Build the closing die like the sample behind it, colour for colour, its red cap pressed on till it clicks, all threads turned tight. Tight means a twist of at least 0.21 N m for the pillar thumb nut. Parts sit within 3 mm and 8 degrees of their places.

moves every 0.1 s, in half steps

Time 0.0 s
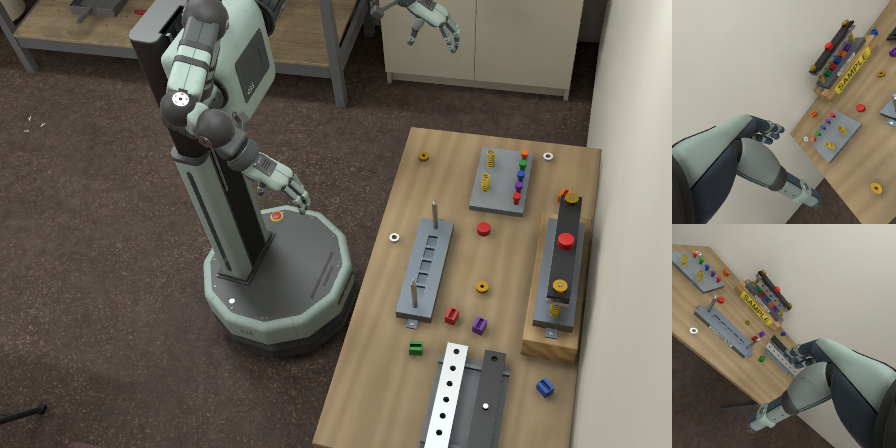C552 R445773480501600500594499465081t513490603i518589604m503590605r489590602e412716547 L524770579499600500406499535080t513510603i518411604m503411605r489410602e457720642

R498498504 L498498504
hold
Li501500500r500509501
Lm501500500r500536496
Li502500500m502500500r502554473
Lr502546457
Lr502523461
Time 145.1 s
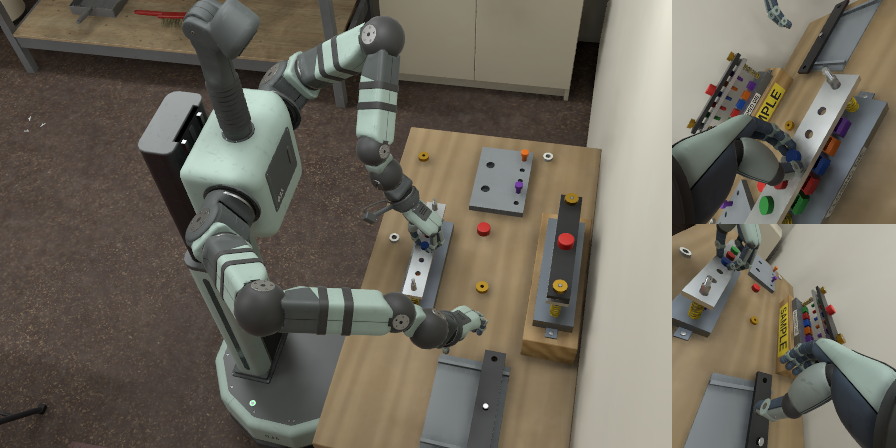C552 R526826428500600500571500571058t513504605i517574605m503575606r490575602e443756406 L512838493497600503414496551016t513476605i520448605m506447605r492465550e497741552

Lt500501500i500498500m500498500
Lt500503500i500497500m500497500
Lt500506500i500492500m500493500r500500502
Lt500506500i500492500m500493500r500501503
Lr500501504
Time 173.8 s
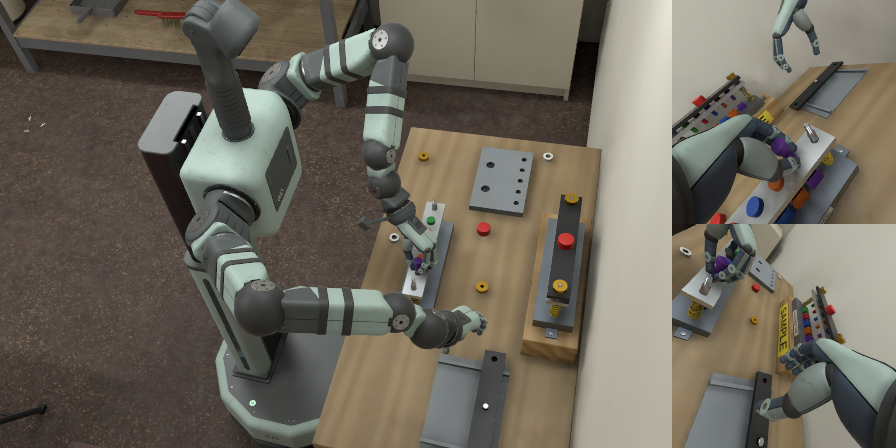C552 R526826428500600500571500571058t513504605i517574605m503575606r490575602e443756406 L508836476489595471415506552005t512470604i519453605m505451605r492464547e502747554

L495502502506500489500
L495502502
L496504503
L498506504
hold
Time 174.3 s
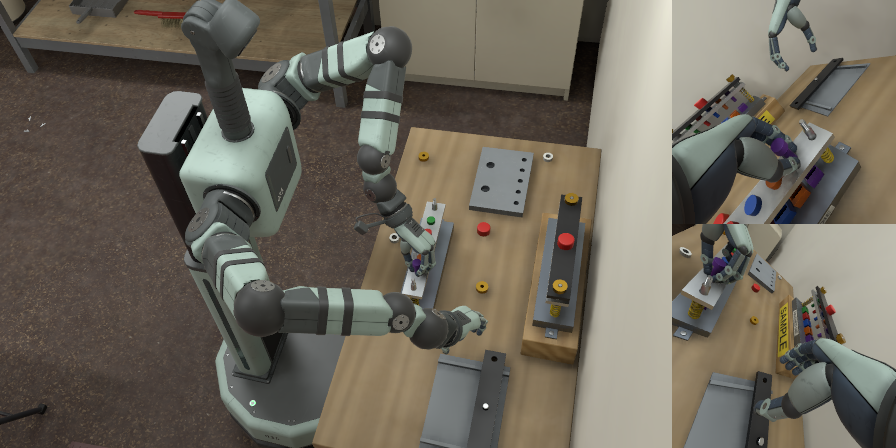C552 R526826428500600500571500571058t513504605i517574605m503575606r490575602e443756406 L507838476493596473415508552005t512470604i519453605m505451605r492464547e500747551

hold
L499502502501500498500
hold
L498500504
hold
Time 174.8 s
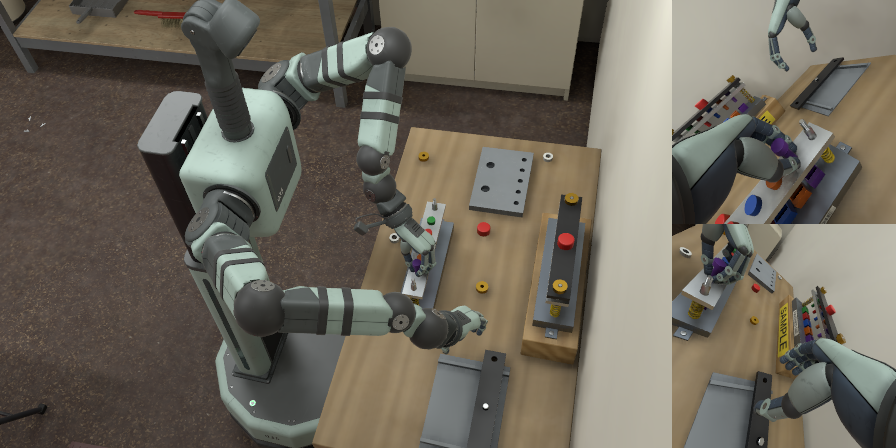C552 R526826428500600500571500571058t513504605i517574605m503575606r490575602e443756406 L507838476494596474415509552005t512470604i519453605m505451605r492464547e500747550

hold
hold
Lt499492498
hold
hold
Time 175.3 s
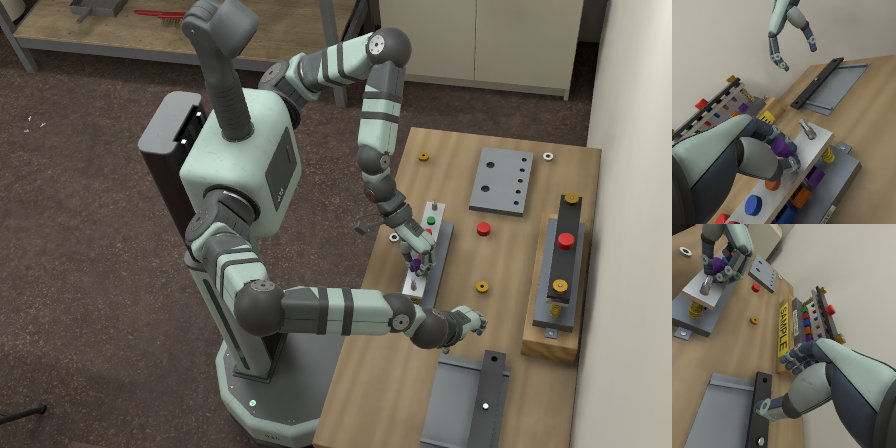C552 R526826428500600500571500571058t513504605i517574605m503575606r490575602e443756406 L507838476494596474415509552005t512470604i519453605m505451605r492464547e500747550

Lt499494498i500501500m500504499
Lt500498499m500501499
Lt500501500i500499500m500499500
hold
Lt500501500i500499500m500499500
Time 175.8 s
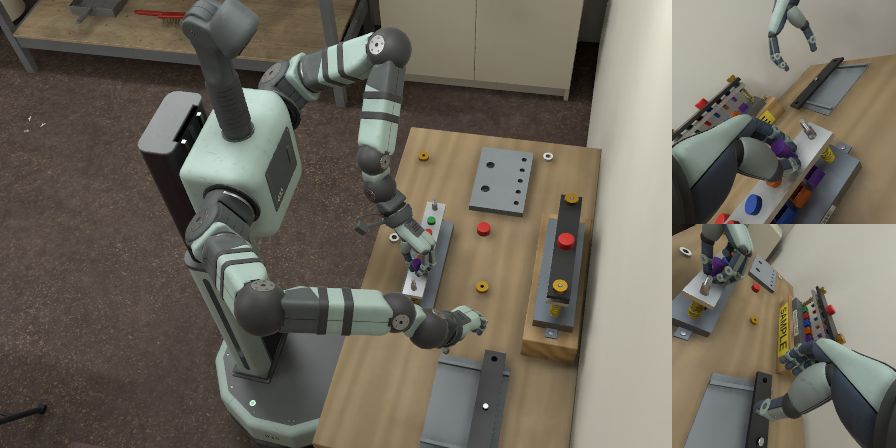C552 R526826428500600500571500571058t513504605i517574605m503575606r490575602e443756406 L507838476494596474415509552007t512471604i520452605m505450605r492464547e500747550

Lt500501500i500499500m500499500
Lt500504500i500497500m500496500
Lt500504500i500497500m500496500
Lt500505500m500496500
Lm500499500
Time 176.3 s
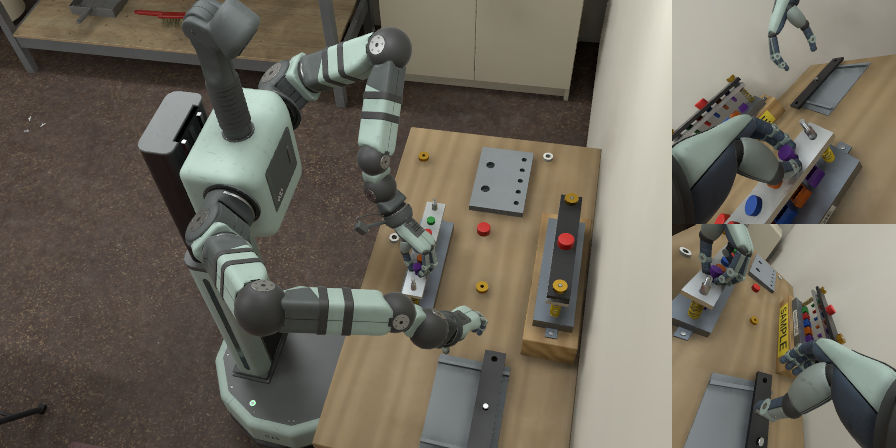C552 R526826428500600500571500571058t513504605i517574605m503575606r490575602e443756406 L507838476494596474415509552014t513474604i520449605m505446605r492464547e500747550

hold
Lt499503500
hold
L499498502
hold
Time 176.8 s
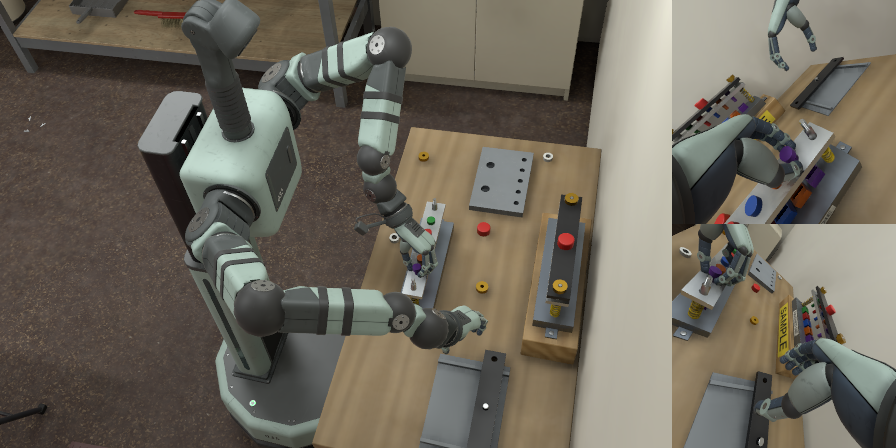C552 R526826428500600500571500571058t513504605i517574605m503575606r490575602e443756406 L507838476494596474415509552016t512476604i520448605m505446605r492464547e500747550

Lt499501501
Lt501499500m500501500r500503508
Lt501495499i500501499m500503499r500502506
Lt501496499m500502499r500501504
Li500501500r500499499
